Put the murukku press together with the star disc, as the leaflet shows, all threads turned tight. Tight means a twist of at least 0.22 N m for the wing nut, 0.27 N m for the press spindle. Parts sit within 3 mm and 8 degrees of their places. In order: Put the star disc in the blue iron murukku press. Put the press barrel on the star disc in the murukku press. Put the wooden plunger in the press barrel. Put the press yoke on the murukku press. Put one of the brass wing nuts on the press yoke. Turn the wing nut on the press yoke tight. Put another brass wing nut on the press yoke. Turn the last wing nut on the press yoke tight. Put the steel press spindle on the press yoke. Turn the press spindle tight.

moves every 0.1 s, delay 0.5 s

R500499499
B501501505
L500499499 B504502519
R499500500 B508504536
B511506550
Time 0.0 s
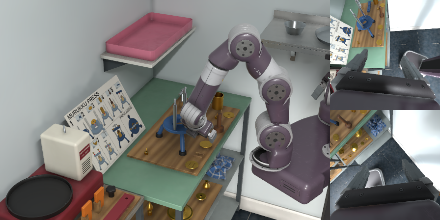C530 R667748703471590531582506557094e669636653 L531732605516573566582527450094e555630564

B513507559
B513508563
B513508560
B511507552
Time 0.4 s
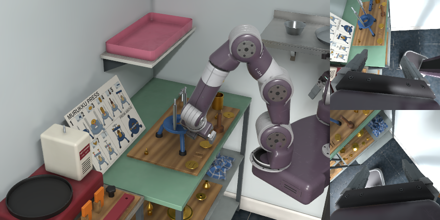C530 R658748705469590530578506562094e663636656 L528732600512573567585527455094e554630560

B508505539
B505502522
B502499510
B503494513
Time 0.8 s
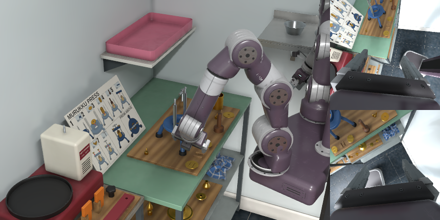C530 R628748711465591523566506575094e643636663 L519732584500573568592527471094e553630549

B506488525
B509482538
B512476550
B515472560
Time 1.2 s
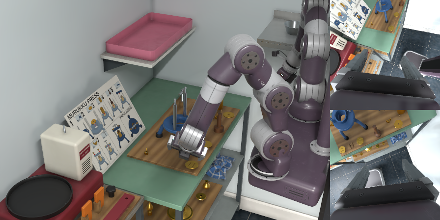C530 R615748711463591520559506580094e634636665 L517732575495573568594527479094e553630544

B517469568
B518468572
B519467574
B519467572
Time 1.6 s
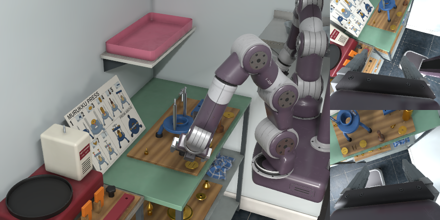C530 R602748718461590517550506586094e625636674 L519732572487573567596527489094e558630546

B517469568
B515472561
B513476553
B510481542
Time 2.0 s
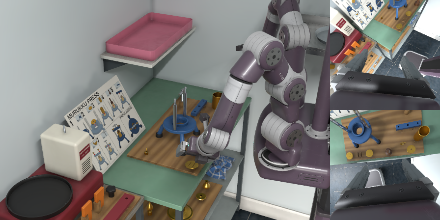C530 R574748728458590507531506595094e605636690 L524732568473573563596527509094e568630550

B507487529
B503493514
hold
hold
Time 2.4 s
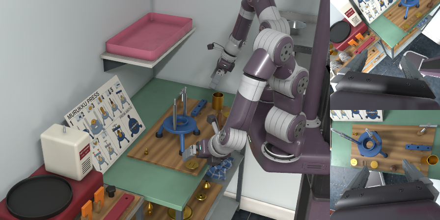C530 R547748732458591499512506599094e586636700 L528732565462573556592527527094e575630555

hold
hold
hold
R506506506503494498480
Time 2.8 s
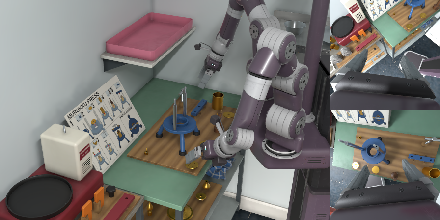C530 R539748731458591497507506600094e580636702 L529732564459573554591527532094e577630557

R514513513506488496500
R521519520508482494500
R525523524510477493500
R527525526510475492500
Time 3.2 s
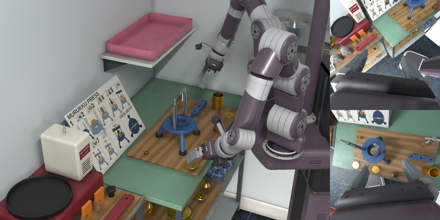C530 R540748731458591497507506600094e580636702 L529732564459573554591527532094e577630557

R527526526510474492500
R527526527509474492500
R528525526508473491500
R529525526508473491500
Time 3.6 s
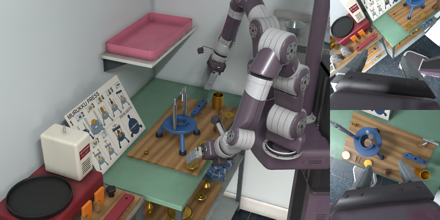C530 R548756739465594497481496598074e580641710 L529732564459573554591527532094e577630557

R528525527507473491500
R528526527506473491500
R528527526505473491500
R526530525504474492500
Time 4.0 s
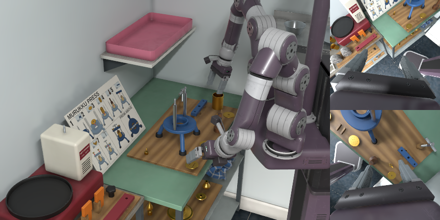C530 R561769752479598498438489578074e581649721 L529732564459573554591527532094e577630557

R524535523503476492500
R519539518503481493500
R513539513502487495500
R507532507501493497500
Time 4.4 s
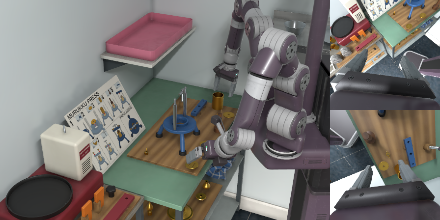C530 R571779762490599498414492550074e584660732 L529732564459573554591527532094e577630557

R503523502
R501512499
hold
R500498499501500500500
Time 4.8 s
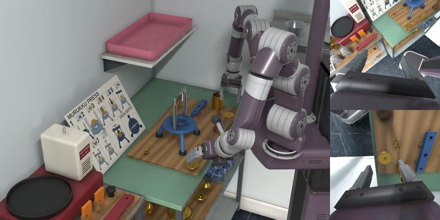C530 R580798771499600499402500522074e585676741 L530732564459573554591527532094e577630557

hold
R500499500
hold
hold
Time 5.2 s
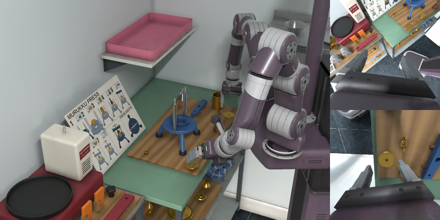C530 R581803771500600499402500521074e585682743 L529732564459573554591527532094e577630557

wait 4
R498509499
R497518499
R497521499
R497518500
R499516499
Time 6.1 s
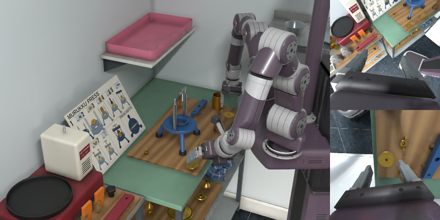C530 R581803771500600500402500521074e585681742 L529732564459573554591527532094e577630557

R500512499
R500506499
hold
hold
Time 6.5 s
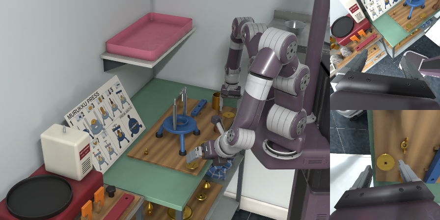C530 R579810771500600499402500521074e584689744 L529732564459573554591527532094e577630557

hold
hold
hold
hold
